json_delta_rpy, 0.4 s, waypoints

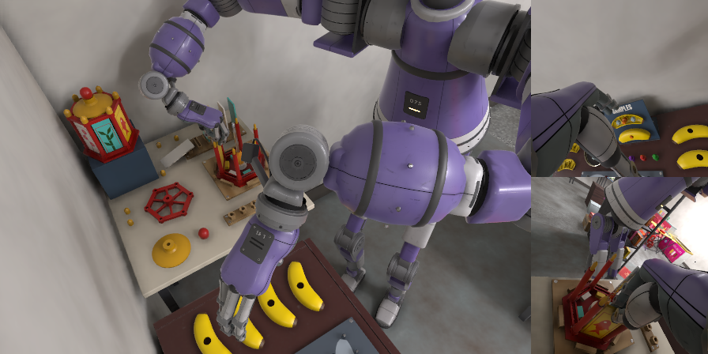R 266 -439 923, -5 10 -99, -46 88 11, 0, tips 13 40 124, 22 52 126, 8 54 126, -10 43 56. L 605 -7 1113, 0 0 -100, -100 0 0, 96, tips 15 12 123, 21 -106 124, 4 -106 125, -13 -107 122. Base. Camera 759 192 1632, -48 -46 -75, -61 79 -8

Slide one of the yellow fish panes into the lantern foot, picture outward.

{"right": {"position": {"x": 0.1, "y": 0.1, "z": 3.2}, "rotation": {"roll": 0.0, "pitch": 0.0, "yaw": -0.2}, "grip": 0.03, "thumb": {"thumb_x": -0.2, "thumb_y": -2.1, "thumb_z": -0.2}, "index": {"index_x": 1.8, "index_y": 2.8, "index_z": 0.2}, "middle": {"middle_x": -2.0, "middle_y": 3.8, "middle_z": 0.4}, "ring": {"ring_x": 0.0, "ring_y": 0.1, "ring_z": 0.0}}, "left": {"position": {"x": 0.2, "y": -0.1, "z": 0.1}}}
